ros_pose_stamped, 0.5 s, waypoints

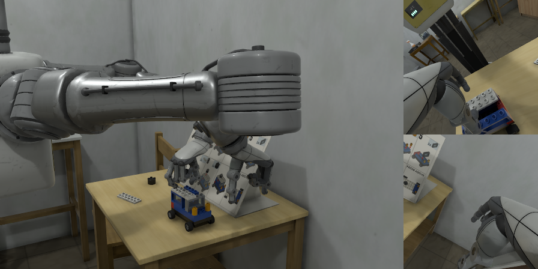R 522 -287 195, 2 9 -100, 99 -14 0, 56, tips 11 2 134, 16 100 136, 7 47 80, -11 43 71. L 527 6 117, -2 1 -100, 100 4 -2, 26, tips 15 -21 122, 17 -81 123, 7 -47 80, -11 -43 71. Base. Camera -83 -928 566, 57 78 -25, 81 -59 0
right_pose: {position: {x: 0.5220, y: -0.2872, z: 0.1950}, orientation: {x: -0.754, y: -0.656, z: -0.035, w: 0.028}}
right_gripper: {position: 0.0555}
right_thumb: {thumb_x: 0.0106, thumb_y: 0.0018, thumb_z: 0.1341}
right_index: {index_x: 0.0165, index_y: 0.0998, index_z: 0.1357}
right_middle: {middle_x: 0.0067, middle_y: 0.0472, middle_z: 0.0800}
right_ring: {ring_x: -0.0109, ring_y: 0.0434, ring_z: 0.0710}
left_pose: {position: {x: 0.5271, y: 0.0060, z: 0.1175}, orientation: {x: -0.694, y: -0.720, z: 0.003, w: 0.009}}
left_gripper: {position: 0.0262}
left_thumb: {thumb_x: 0.0149, thumb_y: -0.0214, thumb_z: 0.1221}
left_index: {index_x: 0.0166, index_y: -0.0806, index_z: 0.1232}
left_middle: {middle_x: 0.0071, middle_y: -0.0470, middle_z: 0.0802}
left_ring: {ring_x: -0.0111, ring_y: -0.0434, ring_z: 0.0708}
base: {forward: 0.0000, left: 0.0000, turn_left: 0.000}

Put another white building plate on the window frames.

right_pose: {position: {x: 0.5219, y: -0.2871, z: 0.1950}, orientation: {x: -0.754, y: -0.656, z: -0.035, w: 0.028}}
right_gripper: {position: 0.0553}
right_thumb: {thumb_x: 0.0106, thumb_y: 0.0019, thumb_z: 0.1342}
right_middle: {middle_x: 0.0067, middle_y: 0.0472, middle_z: 0.0801}
right_ring: {ring_x: -0.0109, ring_y: 0.0435, ring_z: 0.0707}
left_pose: {position: {x: 0.5043, y: 0.0904, z: 0.1277}, orientation: {x: -0.666, y: -0.746, z: 0.000, w: 0.006}}
left_gripper: {position: 0.0033}
left_thumb: {thumb_x: 0.0165, thumb_y: -0.0349, thumb_z: 0.1207}
left_index: {index_x: 0.0185, index_y: -0.0665, index_z: 0.1213}
left_middle: {middle_x: 0.0072, middle_y: -0.0470, middle_z: 0.0795}
left_ring: {ring_x: -0.0111, ring_y: -0.0438, ring_z: 0.0703}
base: {forward: 0.0000, left: -0.0001, turn_left: 0.000}
